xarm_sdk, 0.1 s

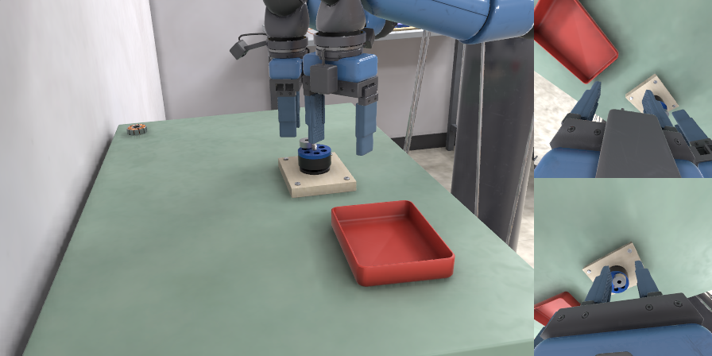R 387 -213 91, 0 0 -100, -88 -48 0, 42. L 471 -61 118, 0 0 -100, -9 -100 -1, 76. Base. Camera 1083 309 376, -70 -59 -40, -62 78 -6
right.set_servo_cartesian([386.7, -213.4, 90.7, -179.9, -0.3, -61.3])
right.set_gripper_position(381)
left.set_servo_cartesian([470.9, -60.7, 118.2, -179.7, -0.1, -5.4])
left.set_gripper_position(687)
base.move(0.0, 0.0, 0.0)

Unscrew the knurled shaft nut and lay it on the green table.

right.set_servo_cartesian([386.1, -202.2, 90.4, -179.9, -0.3, -70.3])
left.set_servo_cartesian([471.3, -60.4, 117.9, -179.7, -0.1, -5.4])
base.move(0.1, -0.1, 0.0)
